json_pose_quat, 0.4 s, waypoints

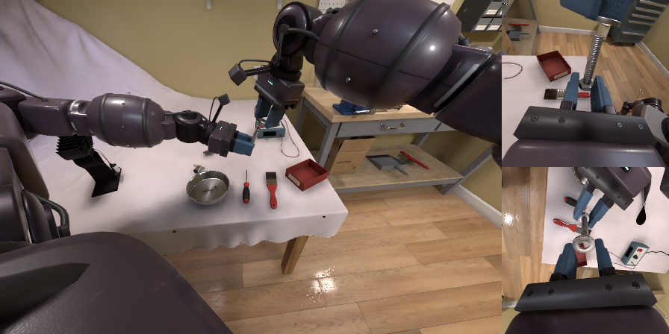R 607 269 295, -5 27 -96, 28 93 24, 32. L 578 304 212, 50 -83 -26, -86 -51 0, 22. Camera 272 53 473, 59 47 -65, 63 -78 0
{"right": {"position": [0.607, 0.269, 0.295], "rotation": [0.046, -0.138, -0.981, -0.131], "gripper": 0.032}, "left": {"position": [0.578, 0.304, 0.212], "rotation": [0.299, 0.691, -0.392, 0.528], "gripper": 0.022}}

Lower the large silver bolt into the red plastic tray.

{"right": {"position": [0.601, 0.278, 0.270], "rotation": [0.045, -0.138, -0.981, -0.131], "gripper": 0.000}, "left": {"rotation": [0.297, 0.695, -0.390, 0.526], "gripper": 0.000}}
